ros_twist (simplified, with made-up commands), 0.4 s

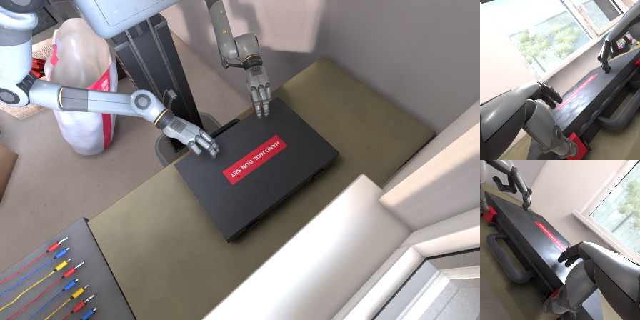R 369 -74 52, 33 11 -94, 88 31 35, 79, tips 17 1 123, 28 95 124, 6 98 123, -13 40 67. L 383 153 72, 53 -25 -81, -74 34 -59, 79, tips 17 2 123, 28 -93 125, 6 -93 125, -13 -40 67. Base. Camera 793 -199 758, -39 24 -89, 63 77 -7

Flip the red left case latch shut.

right_twist: {linear: {x: 0.000, y: 0.000, z: 0.000}, angular: {x: 0.00, y: 0.00, z: 0.00}}
right_gripper: {position: 0.065}
right_thumb: {thumb_x: 0.000, thumb_y: 0.000, thumb_z: 0.000}
right_index: {index_x: 0.000, index_y: -0.002, index_z: 0.002}
right_middle: {middle_x: 0.000, middle_y: -0.006, middle_z: 0.001}
right_ring: {ring_x: 0.000, ring_y: 0.000, ring_z: 0.000}
left_twist: {linear: {x: 0.033, y: 0.000, z: 0.001}, angular: {x: 0.00, y: 0.00, z: 0.00}}
left_gripper: {position: 0.069}
left_thumb: {thumb_x: -0.001, thumb_y: -0.005, thumb_z: 0.001}
left_index: {index_x: 0.000, index_y: 0.000, index_z: 0.000}
left_middle: {middle_x: 0.000, middle_y: 0.000, middle_z: 0.000}
left_ring: {ring_x: 0.000, ring_y: 0.000, ring_z: 0.000}
cmd_vel: {linear: {x: 0.000, y: 0.000}, angular: {z: 0.002}}
